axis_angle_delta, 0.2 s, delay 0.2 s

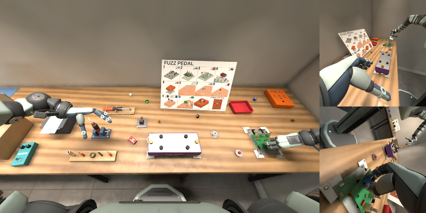R 356 -557 48, 29 5 -96, -13 99 1, 12, tips 13 27 104, 20 52 105, 5 52 105, -8 34 52. L 354 238 225, -56 -51 -66, -67 75 -1, 81, tips 13 10 103, 18 -89 104, 3 -89 105, -11 -90 102. Base. Head 0 52. Camera 129 -1 644, 62 0 -78, 0 -100 0

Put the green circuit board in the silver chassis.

right position: 0.0 0.0 0.3; rotation: 0.05 -0.68 -0.73 0.4; gripper: 0.0; thumb: 0.1 1.5 -0.5; index: -0.1 -0.9 -0.2; middle: 0.0 -1.0 -0.4; ring: 0.0 0.1 -0.3
left position: 0.0 0.0 0.0
head: -0.1 0.0
